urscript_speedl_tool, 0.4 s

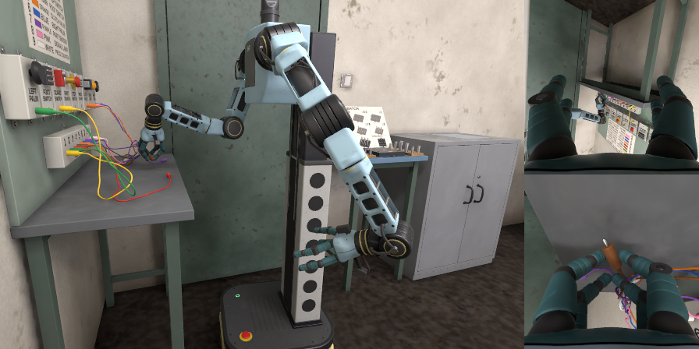R -443 217 1187, -26 88 40, -85 -2 -53, 13, tips 18 -14 131, 19 16 132, -19 7 131, -19 -8 131. L 140 378 732, -76 39 52, -52 12 -85, 112, tips 19 66 131, 19 -66 131, -19 -66 131, -19 66 131. Base. Camera 1101, 1 24 97, 100 -2 0

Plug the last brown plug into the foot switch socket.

speedl(in_tool([0.076, 0.039, -0.043, -0.09, 0.14, -0.19]), a=5) # right
rq_move(254) # right
set_thumb([0.000, 0.000, 0.000]) # right
set_index([0.000, 0.000, 0.000]) # right
set_middle([0.000, 0.000, 0.000]) # right
set_ring([0.000, 0.000, 0.000]) # right
speedl(in_tool([0.000, 0.000, 0.000, 0.00, 0.00, 0.00]), a=5) # left
rq_move(0) # left
set_thumb([0.000, 0.000, 0.000]) # left
set_index([0.000, 0.000, 0.000]) # left
set_middle([0.000, 0.000, 0.000]) # left
set_ring([0.000, 0.000, 0.000]) # left
set_base([0.000, 0.000, 0.000])
